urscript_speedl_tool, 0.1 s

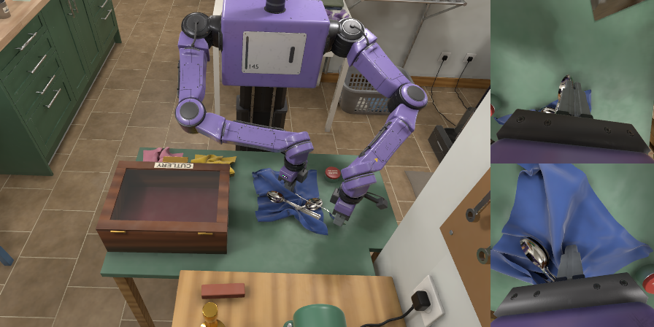R 186 918 735, 0 100 0, 62 0 79, 0. L 326 889 594, 0 100 0, -51 0 -86, 4. Base. Camera 931, 3 73 68, 100 -4 0

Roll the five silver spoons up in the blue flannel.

speedl(in_tool([0.000, 0.000, 0.000, 0.00, 0.00, 0.00]), a=5) # right
rq_move(255) # right
speedl(in_tool([0.021, -0.019, -0.009, -0.01, 0.01, -0.14]), a=5) # left
rq_move(242) # left
set_base([0.000, 0.000, 0.00])
